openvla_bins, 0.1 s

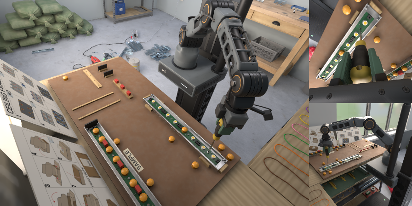R 237 81 619, -8 70 71, -4 70 -71, 31. Base. Camera 680, 9 -70 -71

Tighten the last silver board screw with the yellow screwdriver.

128 128 128 124 159 159 58 128 128 128
